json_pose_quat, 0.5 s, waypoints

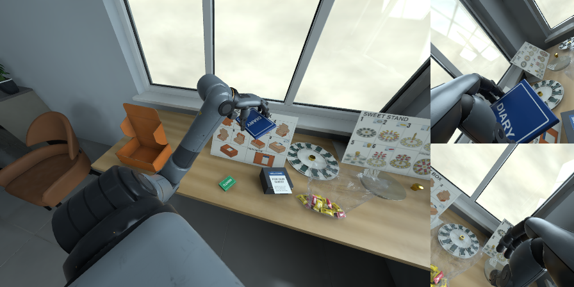R 548 -250 1139, 36 12 -93, 86 36 38, 30, tips 17 24 123, 26 70 125, 6 70 124, -15 70 121. L 547 252 1132, 34 -14 -93, -86 35 -36, 85, tips 16 5 124, 28 -97 125, 6 -97 124, -17 -97 121. Base. Head 42 44. Camera 111 56 1448, 53 48 -69, 67 -74 0
{"right": {"position": [0.548, -0.250, 1.139], "rotation": [0.115, 0.547, 0.815, 0.154], "gripper": 0.030, "thumb": [0.017, 0.024, 0.123], "index": [0.026, 0.070, 0.125], "middle": [0.006, 0.070, 0.124], "ring": [-0.015, 0.070, 0.121]}, "left": {"position": [0.547, 0.252, 1.132], "rotation": [0.103, -0.549, 0.815, -0.153], "gripper": 0.085, "thumb": [0.016, 0.005, 0.124], "index": [0.028, -0.097, 0.125], "middle": [0.006, -0.097, 0.124], "ring": [-0.017, -0.097, 0.121]}, "base": [0.000, 0.000, 0.000], "head": [0.738, 0.767]}

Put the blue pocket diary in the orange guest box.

{"right": {"position": [0.546, -0.251, 1.139], "thumb": [0.017, 0.023, 0.123], "index": [0.026, 0.071, 0.125]}, "left": {"position": [0.547, 0.251, 1.132], "gripper": 0.071, "thumb": [0.018, -0.010, 0.126], "index": [0.028, -0.090, 0.126], "middle": [0.006, -0.090, 0.124], "ring": [-0.018, -0.095, 0.121]}, "base": [0.000, 0.000, 0.127]}
